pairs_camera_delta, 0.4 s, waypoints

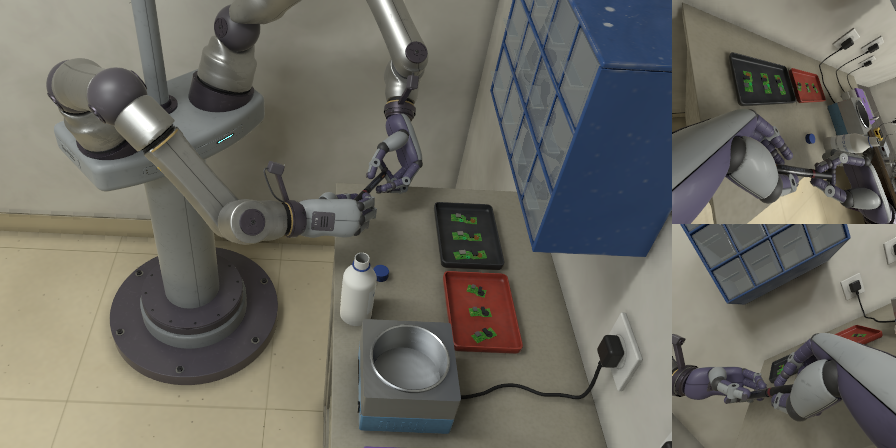R 47 -46 1281, 42 -24 88, 90 21 -37, 0, tips 16 38 137, 23 60 136, 6 37 99, -11 31 88. L 86 -86 1334, -64 67 -37, -67 -73 -16, 19, tips 17 -32 137, 24 -69 138, 5 -66 138, -11 -31 88. Camera 952, 5 -71 -70

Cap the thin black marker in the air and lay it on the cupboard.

R: position x=+0 y=+0 z=+0 thumb thumb_x=+2 thumb_y=+18 thumb_z=-6 index index_x=-1 index_y=-8 index_z=-4 middle middle_x=+0 middle_y=-1 middle_z=+0 ring ring_x=+0 ring_y=+0 ring_z=+0 | L: grip=-13 thumb thumb_x=+0 thumb_y=-6 thumb_z=+0 index index_x=+0 index_y=+7 index_z=+0 middle middle_x=+0 middle_y=+8 middle_z=+0 ring ring_x=+0 ring_y=+0 ring_z=+0
